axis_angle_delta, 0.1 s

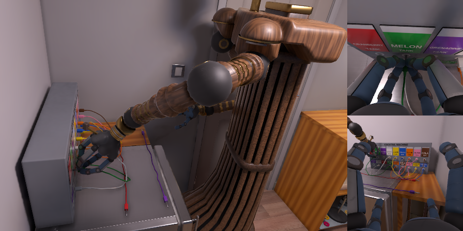R 318 -180 155, 88 45 17, 44 -59 -68, 195, tips 0 -110 179, 109 0 179, 0 109 179, -109 0 179. L 718 386 165, 68 18 -71, 66 -56 50, 9, tips 0 13 176, 12 0 175, 4 -16 178, -16 5 178. Base. Camera 485 1170 810, -11 -88 -45, -99 7 10

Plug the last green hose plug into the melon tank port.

right position: 0.0 0.0 0.0; rotation: 0.99 -0.13 0.01 0.1; thumb: 0.0 0.0 0.0; index: 0.0 0.0 0.0; middle: 0.0 0.0 0.0; ring: 0.0 0.0 0.0
left position: 0.3 0.0 0.0; gripper: 0.8; thumb: 0.0 0.2 0.1; index: 0.2 0.1 0.1; middle: -0.5 0.3 -0.1; ring: 0.5 -0.5 -0.2
base: 0.0 0.0 0.0
